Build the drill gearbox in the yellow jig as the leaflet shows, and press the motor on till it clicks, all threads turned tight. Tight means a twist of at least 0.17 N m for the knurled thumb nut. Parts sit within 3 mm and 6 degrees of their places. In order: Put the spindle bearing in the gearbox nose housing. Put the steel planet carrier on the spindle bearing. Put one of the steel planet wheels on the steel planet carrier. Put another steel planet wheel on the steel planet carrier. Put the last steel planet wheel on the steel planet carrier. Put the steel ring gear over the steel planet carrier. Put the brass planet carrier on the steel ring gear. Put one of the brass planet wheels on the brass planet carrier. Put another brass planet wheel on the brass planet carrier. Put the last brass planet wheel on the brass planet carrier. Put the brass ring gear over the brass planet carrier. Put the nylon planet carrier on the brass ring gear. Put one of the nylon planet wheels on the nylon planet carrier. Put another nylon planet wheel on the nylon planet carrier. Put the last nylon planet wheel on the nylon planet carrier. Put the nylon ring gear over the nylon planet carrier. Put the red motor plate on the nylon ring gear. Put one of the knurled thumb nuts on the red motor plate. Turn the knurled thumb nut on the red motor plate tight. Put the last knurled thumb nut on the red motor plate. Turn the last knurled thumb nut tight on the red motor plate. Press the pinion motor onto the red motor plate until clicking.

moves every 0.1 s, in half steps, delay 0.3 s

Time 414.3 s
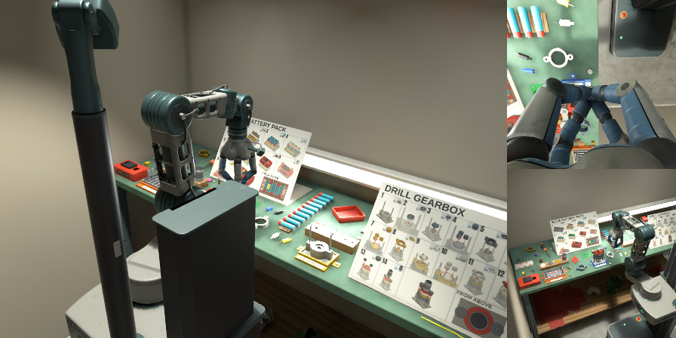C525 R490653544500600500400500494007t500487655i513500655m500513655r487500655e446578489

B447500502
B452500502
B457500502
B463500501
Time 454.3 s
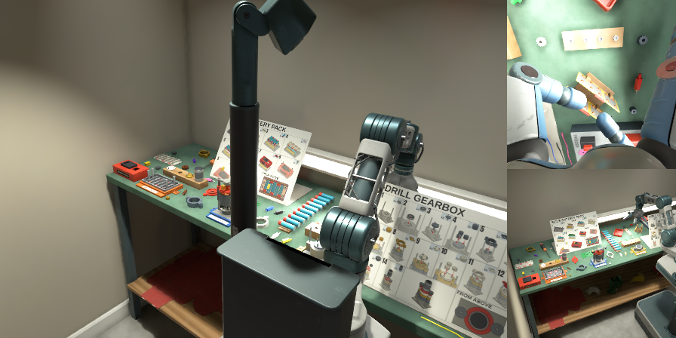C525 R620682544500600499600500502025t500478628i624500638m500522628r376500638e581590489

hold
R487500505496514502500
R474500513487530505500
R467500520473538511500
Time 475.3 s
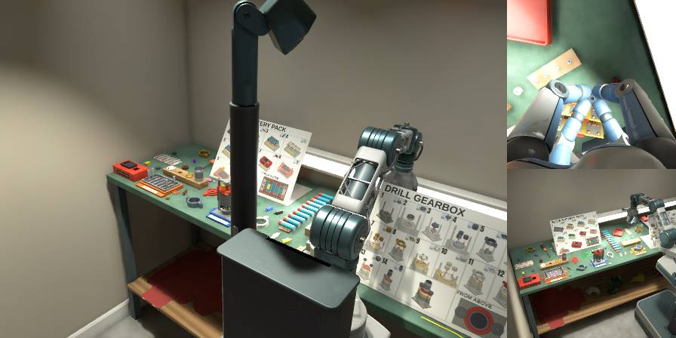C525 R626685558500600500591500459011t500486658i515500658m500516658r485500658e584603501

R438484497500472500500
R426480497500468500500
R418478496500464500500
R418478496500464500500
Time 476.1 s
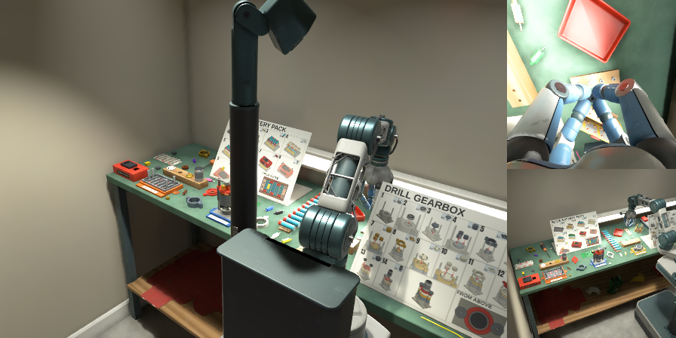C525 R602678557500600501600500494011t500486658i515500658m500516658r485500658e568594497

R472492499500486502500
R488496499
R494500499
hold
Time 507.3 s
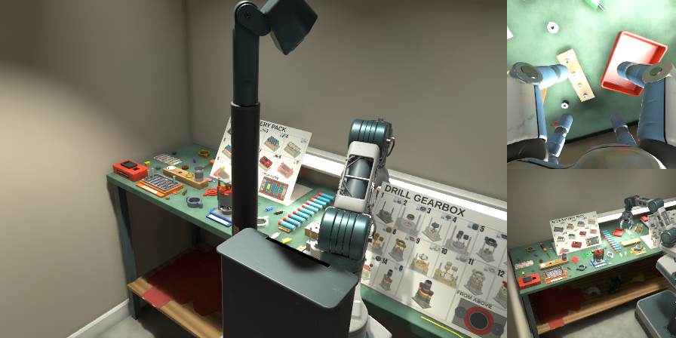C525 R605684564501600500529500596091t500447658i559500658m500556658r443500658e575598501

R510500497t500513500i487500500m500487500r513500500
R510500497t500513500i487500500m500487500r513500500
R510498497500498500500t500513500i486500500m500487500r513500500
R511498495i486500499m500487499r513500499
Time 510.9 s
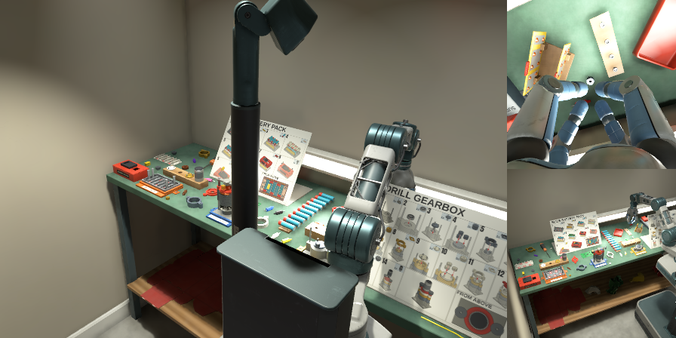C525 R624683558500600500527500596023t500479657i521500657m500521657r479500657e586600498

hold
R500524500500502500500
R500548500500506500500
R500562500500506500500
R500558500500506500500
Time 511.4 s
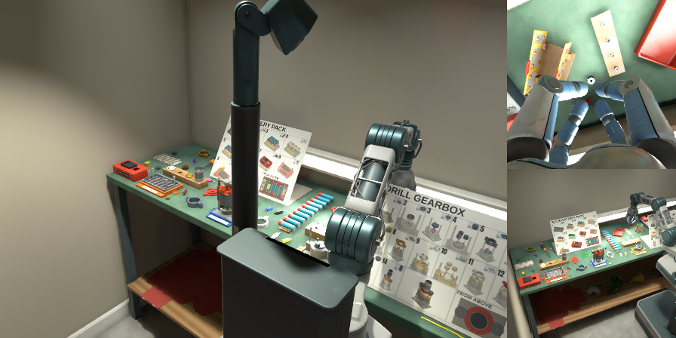C525 R624683558500600500527500596023t500479657i521500657m500521657r479500657e587600498

R500544498
R500528498e497510508
R500516500
R498508500
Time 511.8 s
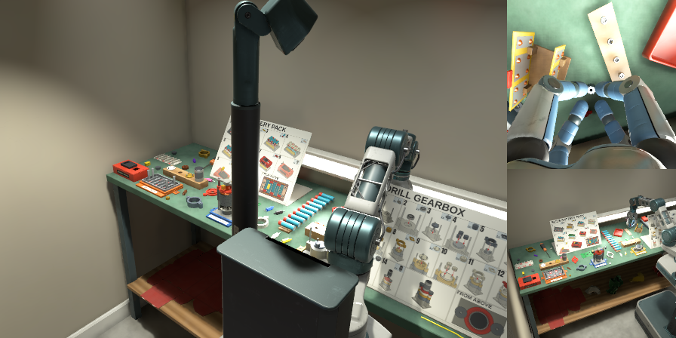C525 R624694558500600500531500595023t500479657i521500657m500521657r479500657e588603501

R502504500
hold
R500500500
hold
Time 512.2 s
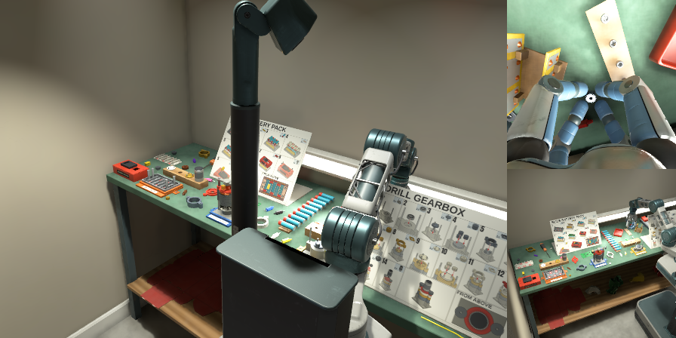C525 R624698558500600500531500595023t500479657i521500657m500521657r479500657e588605502

hold
Rt500504500i495500500m500495500r505500500
hold
Rt500504500i495500500m500495500r505500500
Rt500504500i495500500m500495500r505500500
Rt500504500i495500500m500495500r505500500
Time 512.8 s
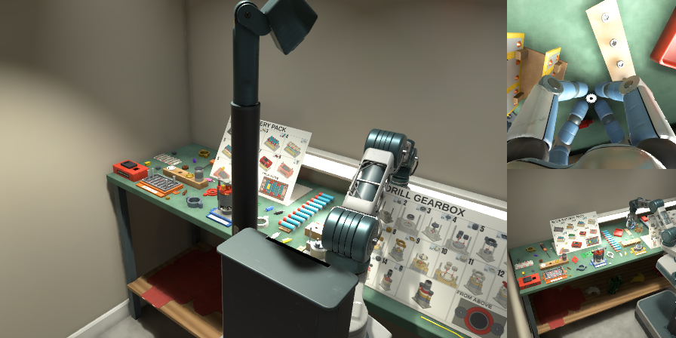C525 R624698558500600500531500595021t500480657i520500657m500520657r480500657e588605502

Rt500500501i497500500m500499500r501500500
Rt500500499i498500499m500498499r501500499
Rt500500499i498500498
hold
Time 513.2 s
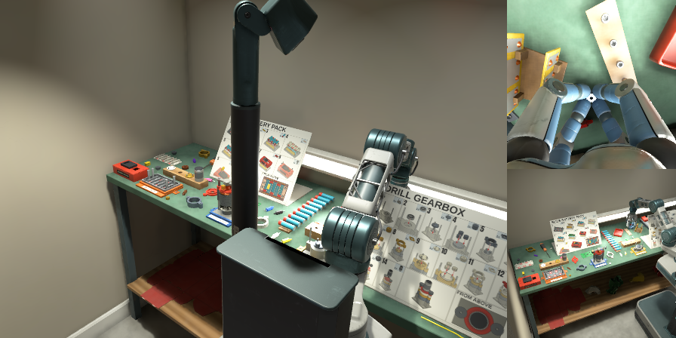C525 R624698558500600500531500595011t500485657i515500658m500515658r485500658e588605502

Rm500499499r502500499
R500498500
R500492500
R500486500
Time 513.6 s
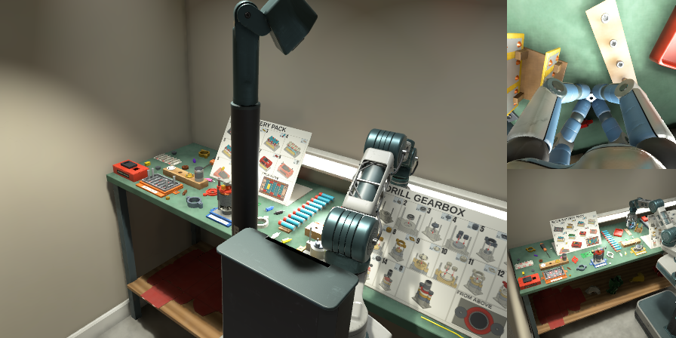C525 R624698558500600500531500595012t500484657i515500658m500514658r485500658e588605502

R500480500
R500472500
R500462500
R500454500
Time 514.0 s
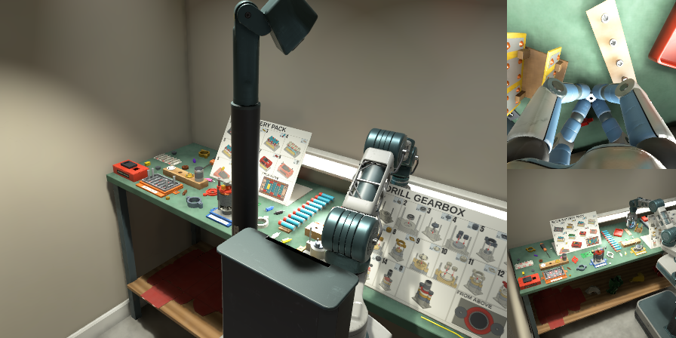C525 R624697558500600500531500595012t500484657i515500658m500515658r485500658e588604502

R498452500
R498462500i499500500
hold
R500496500
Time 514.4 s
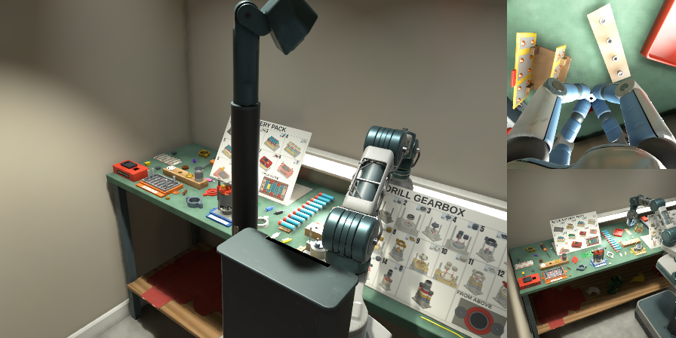C525 R624689558501600500531500595012t500484657i515500658m500515658r485500658e587602500

Ri498500499
hold
R502500498
hold
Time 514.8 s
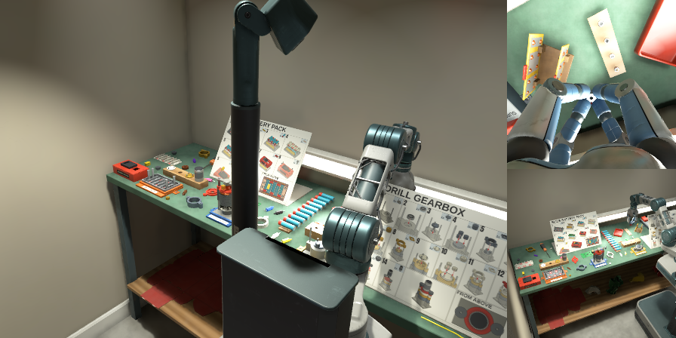C525 R624685558500600500531500595012t500484657i516500658m500515658r485500658e586601499

R503496490
R504488476500502500500
R510476455500504500500
R514466437500504500500
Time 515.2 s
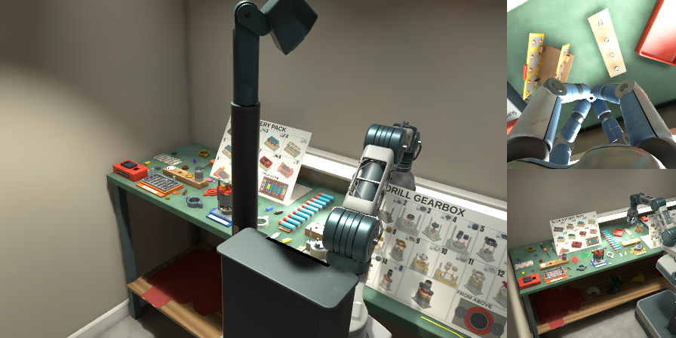C525 R625685557500600500531500595012t500484657i515500658m500515658r485500658e586601499

R518454423500504500500
R519444411500506502500
R521438406500506502500
R522434404498506500500
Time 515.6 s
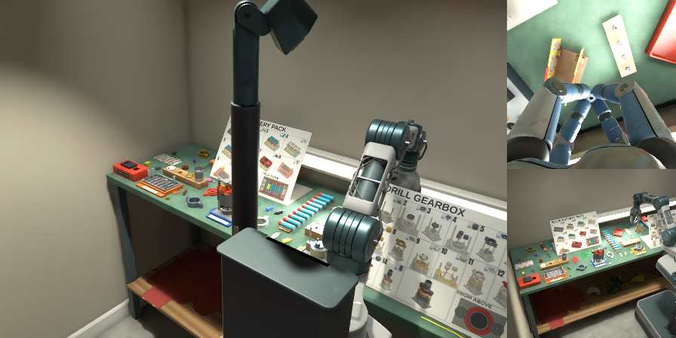C525 R626680549501600500533500594012t500484657i515500658m500515658r485500658e585595493

R519432407498506500500
R517428409498506502500
R517426411498508502500
R517424413498508502500
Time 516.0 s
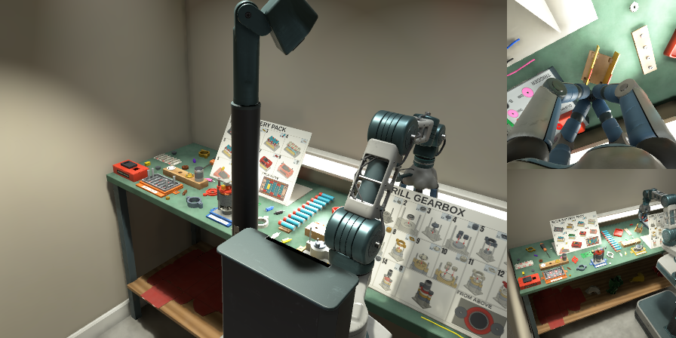C525 R631668530501600501537499593012t500484657i515500658m500515658r485500658e582585478

R517422413498508500500
R516420415498508500500e482488462
R514420415500508502500e485492466
R514420417500508502500e491494467
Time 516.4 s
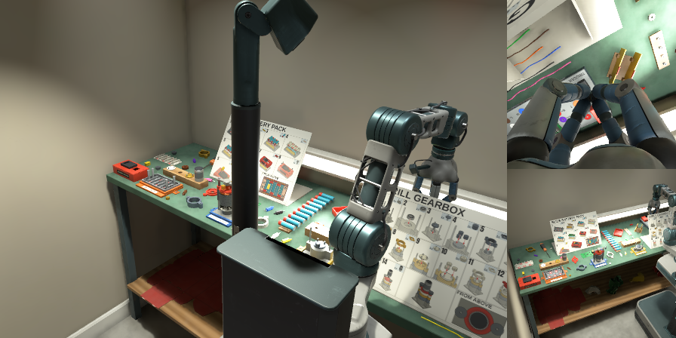C525 R634653512500600501542499591012t500484657i515500658m500515658r485500658e578580466

R515420413498508500500e497496466
R515422413498510502500
R513428411500510502500
R513434405500510502500
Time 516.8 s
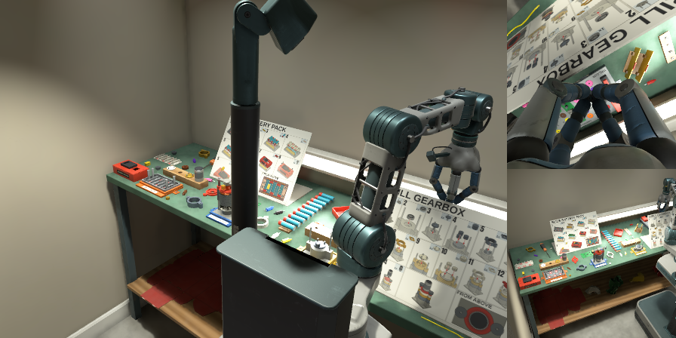C525 R637636494500600501547499588012t500484657i515500658m500515658r485500658e575578458

R514446397498512500500
R515460391498514500500
R513480389500514500500
R513502387500514502500
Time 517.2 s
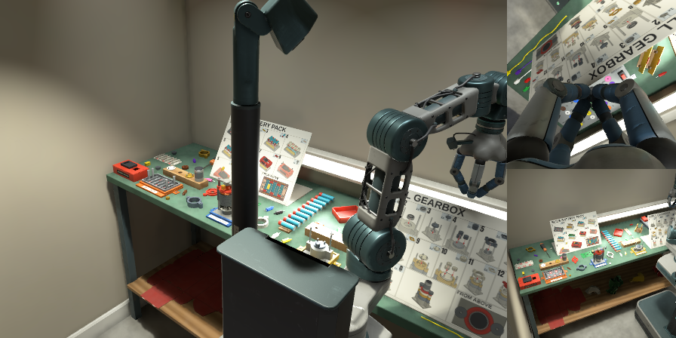C525 R640621475500600501553499585012t500484657i515500658m500515658r485500658e575577451

R513522389498512502500
R513538393498512500500
R512550399498512500500
R512560403498510500500
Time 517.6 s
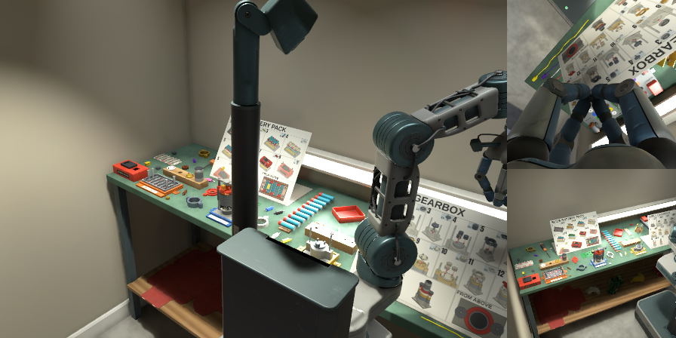C525 R643616452500600501561499579012t500484657i515500658m500515658r485500658e576577444

R513568407498510500500
R511572409500510500500
R510574415500508500500
R510572419500508498500
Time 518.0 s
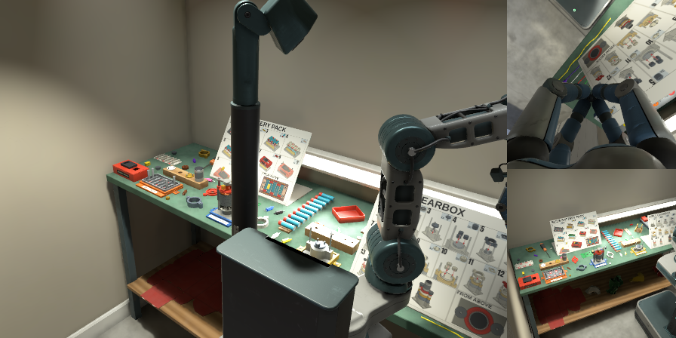C525 R645626430500600500567500574012t500484657i515500658m500515658r485500658e576577440

R507566428498508498500i499499499
R506558442498506500500
R506546456498504500500
R505534466
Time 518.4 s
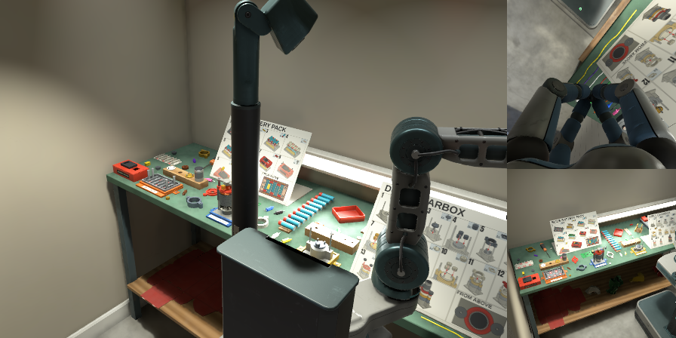C525 R647642412500600501572500570012t500484657i515500658m500515658r485500658e580577436

R502522480
R501510492
hold
hold
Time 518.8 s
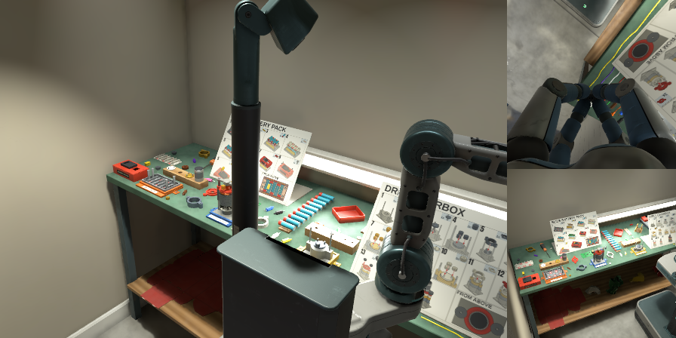C525 R649652402500600500574500567012t500484657i516500657m500515658r485500658e584577432

hold
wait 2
R500498502
hold
hold
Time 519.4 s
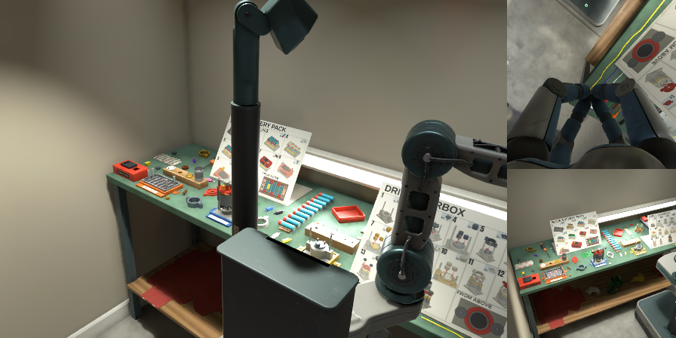C525 R649653401500600500574500567012t500484657i516500657m500515658r485500658e584577432

hold
B496500500
B483500500
B468500500
B457500500
B456500500
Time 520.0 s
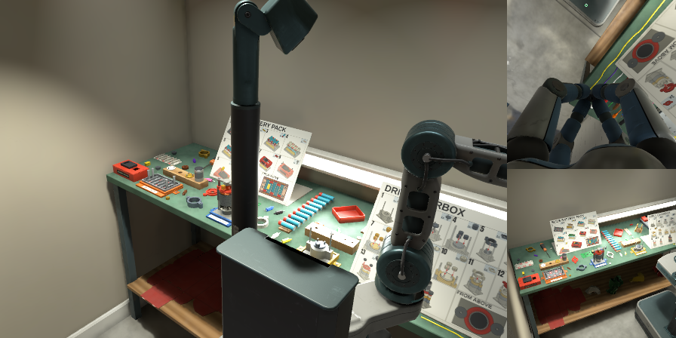C525 R648653400500600500574500567012t500484657i516500657m500515658r485500658e584577431

B462500500
B476500500
B491500501
B500500505
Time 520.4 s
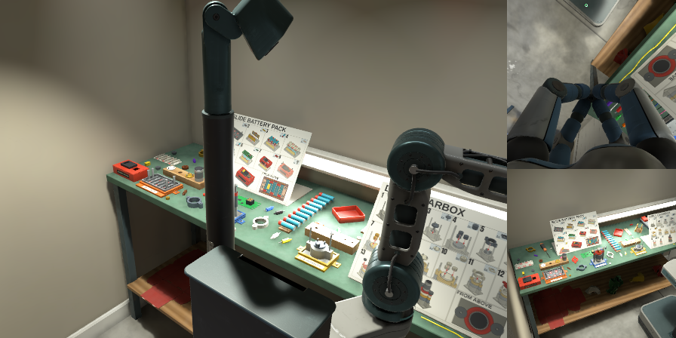C525 R636653386500600500574500567012t500484657i516500657m500515658r485500658e573577418

B501500512
B500500520
B500500528
B500500534
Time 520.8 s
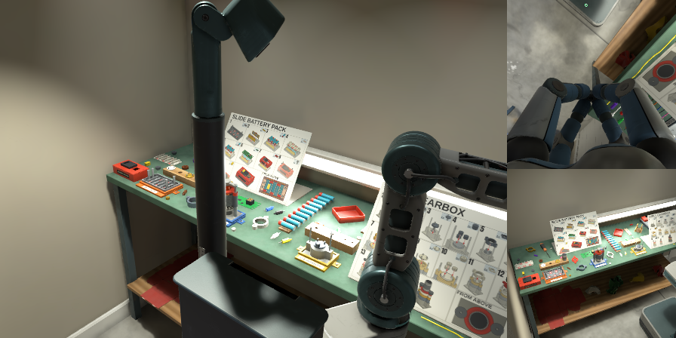C525 R634653384500600500574500568012t500484657i516500657m500515658r485500658e569577414

B500500540
B500500545
R500500502 B500500551
B500500556
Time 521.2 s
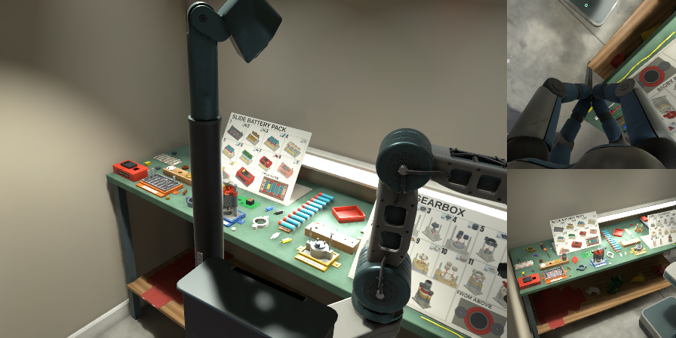C525 R634653394500600500567500574012t500484657i516500657m500515658r485500658e567577418

B500500562
B500500566
B500500570
B500500574
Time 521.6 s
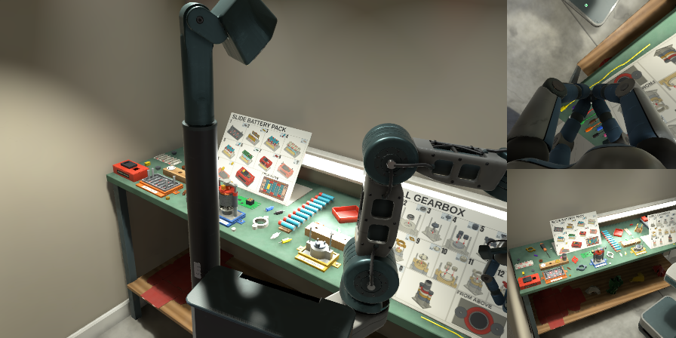C525 R631653412500600500554500584012t500484657i516500657m500515658r485500658e562577424

B500500577
R499500502 B500500580
B500500581
B500500583
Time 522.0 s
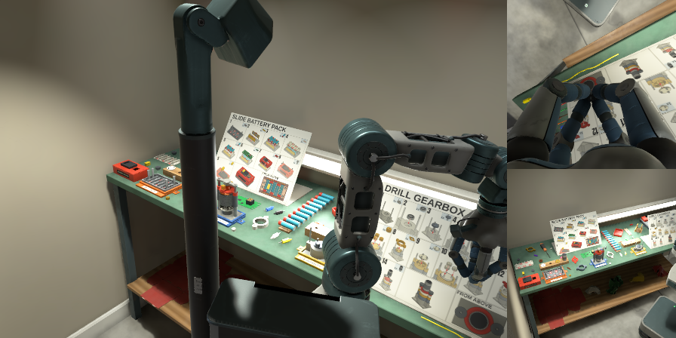C525 R624653436500600500535500594012t500484657i516500657m500515658r485500658e553577432

B500500584
B500500584
B500500583
B500500582
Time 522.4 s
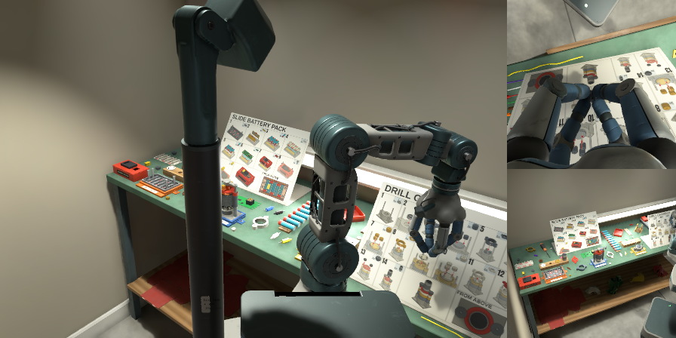C525 R608653460500600500510500599012t500484657i516500657m500515658r485500658e541577439

B500500580
B500500578
B500500575
B500500571
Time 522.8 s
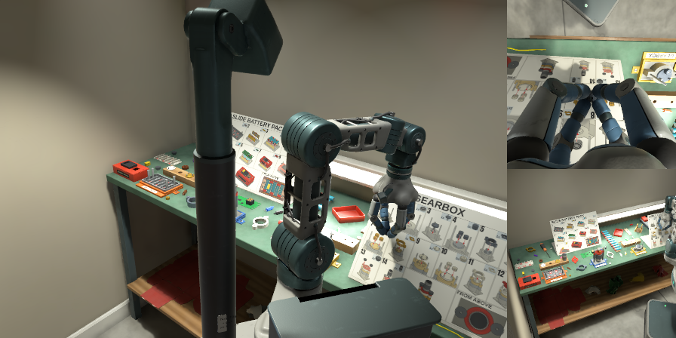C525 R587653480500600500485500599012t500484657i516500657m500515658r485500658e528577443

B500500567
B500500563
R502500500 B500500558
B500500552
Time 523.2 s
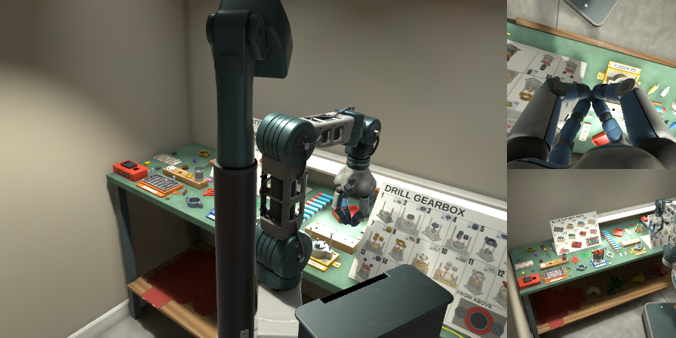C525 R565653492500600500463500593012t500484657i516500657m500515658r485500658e515577443

B500500547
B500500541
B500500534
B500500527
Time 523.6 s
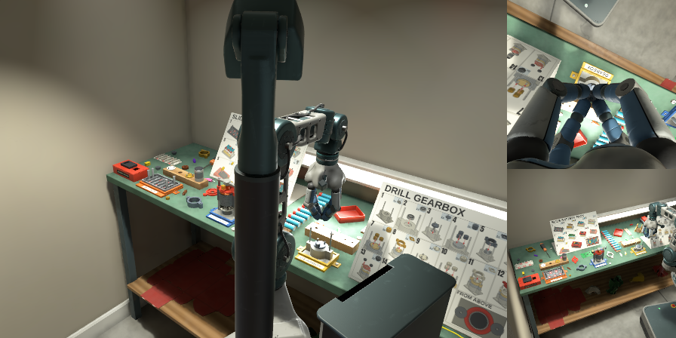C525 R547653499500600500448500585012t500484657i516500657m500515658r485500658e505577441

R502500500 B500500521
B500500514
B500500507
hold
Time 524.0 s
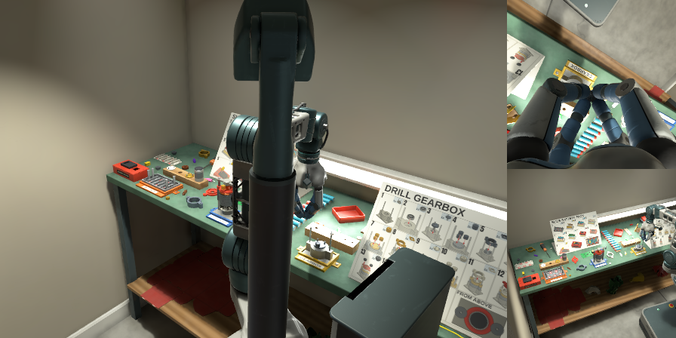C525 R536653501500600500440500580012t500484657i516500657m500515658r485500658e500577439

hold
R502500500500502500500
R510504506500508500500
R520510513500518500500
R529518519500530500500
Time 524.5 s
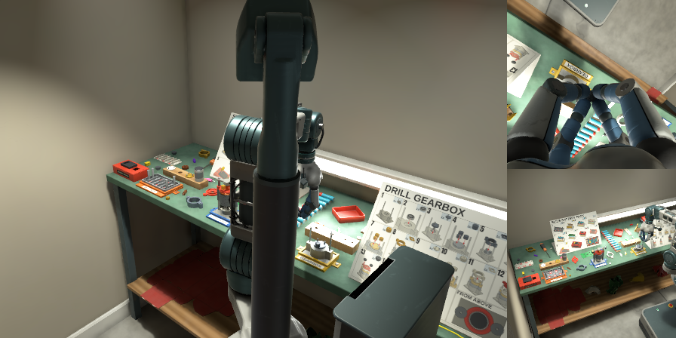C525 R533653501500600500438500578012t500484657i516500657m500515658r485500658e498577439

R539524521500538500500
R547528525500546500500
R551530528500550500500
R551530528502552500500
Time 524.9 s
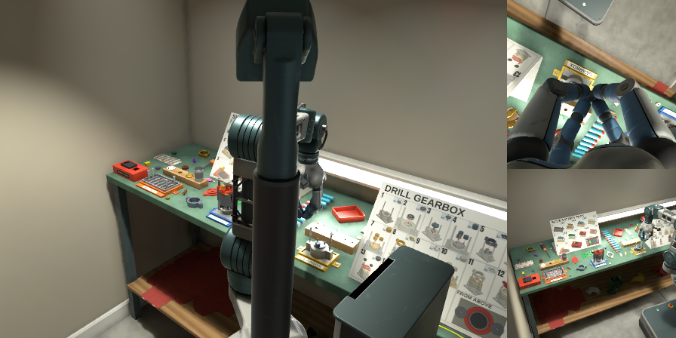C525 R537655503500600500448500586012t500484657i516500657m500515658r485500658e501577442

R547528525502550500500
R539524521500542500500
R532520517500534498500
R522516513502526498500
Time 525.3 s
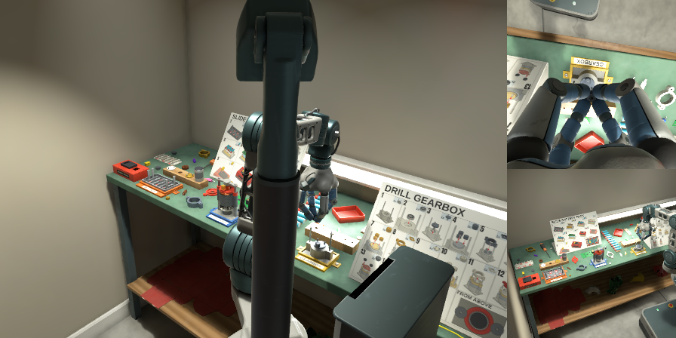C525 R547661509500600500481500598012t500484657i516500657m500515658r485500658e508579451

R516512508502518500500
R510506506500510500500
R504502502
hold
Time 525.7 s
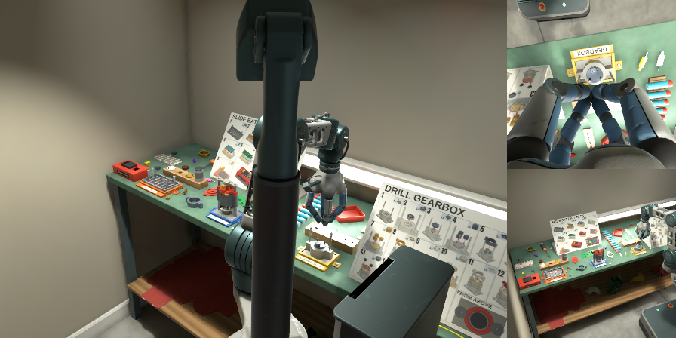C525 R554666513500600500507500600012t500484657i516500657m500515658r485500658e514581456

hold
hold
hold
R500520500
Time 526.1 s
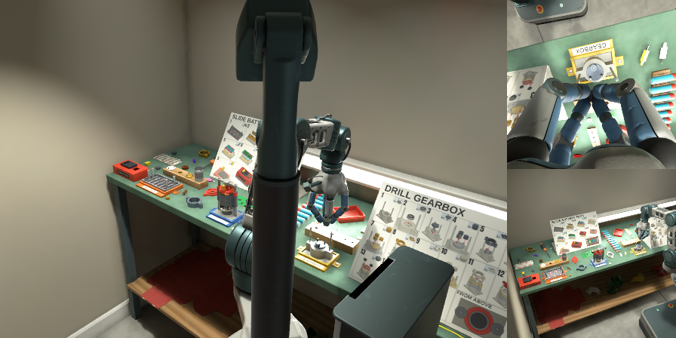C525 R556667513500600500512500599012t500484657i516500657m500515658r485500658e515581457

R502540500
R502552500
R502550498
R500540498
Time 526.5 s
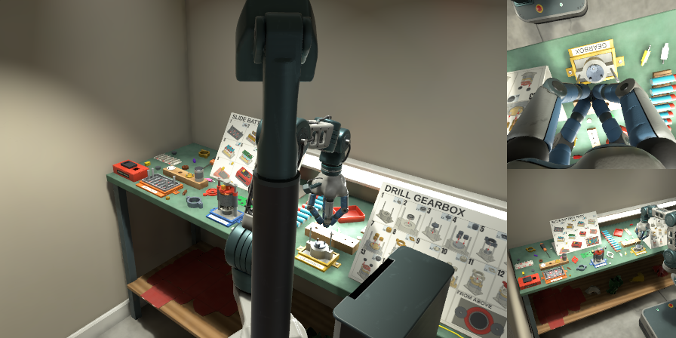C525 R556669513500600500512500599012t500484657i516500657m500515658r485500658e515581458

R500530500
R500516500
R500506500
hold
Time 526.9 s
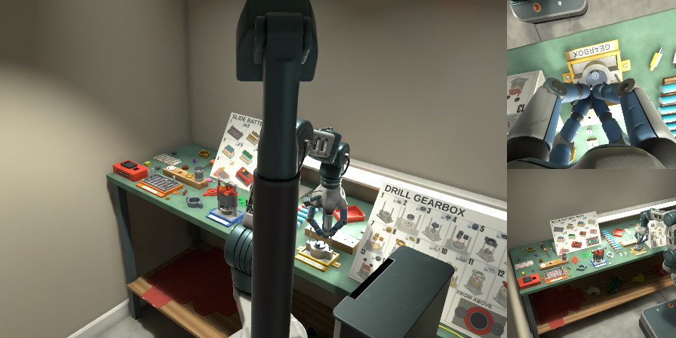C525 R556679513500600500512500599012t500484657i516500657m500515658r485500658e517583460

hold
R500504500
R500508500
R500510500
R498510500
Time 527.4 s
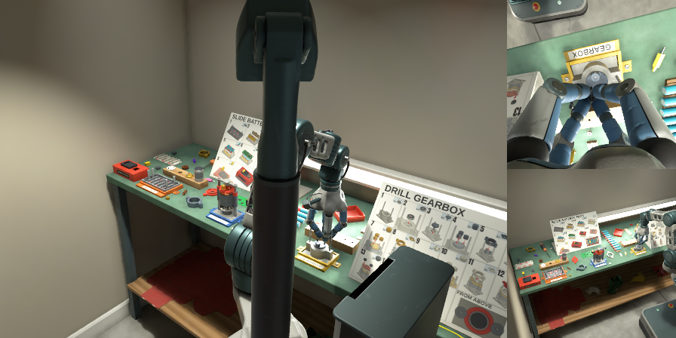C525 R556680513500600500512500599012t500484657i516500657m500515658r485500658e517583461

R498510500
R500510500
R500508500
R500508500
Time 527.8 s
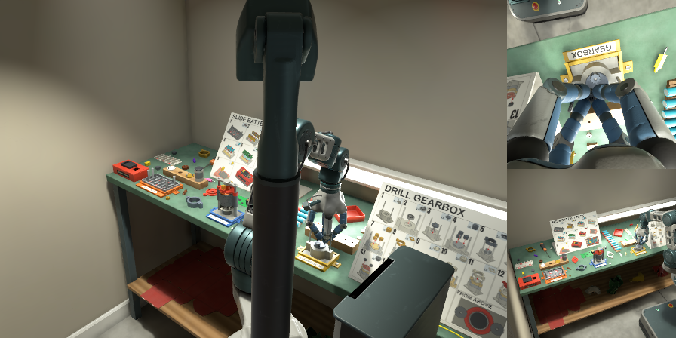C525 R556682513500600500512500599012t500484657i516500657m500515658r485500658e518584462

R500506500
hold
hold
R500500500
